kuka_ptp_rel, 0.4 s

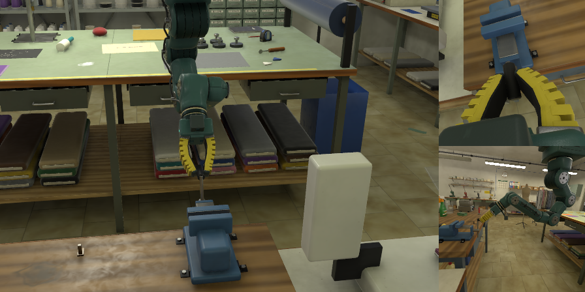R joints -9 -42 66 96 -8 -70 8, 439 -22 119, 77 -1 -64, 0 -100 1, 13. Torso joints 296. Base. Camera 1467 -145 656, -90 15 -41, 16 99 1

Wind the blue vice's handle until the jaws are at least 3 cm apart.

PTP_REL {A1 -11.34, A2 1.83, A3 -7.67, A4 -5.24, A5 -10.45, A6 8.23, A7 14.08}
GRIP(3.0)
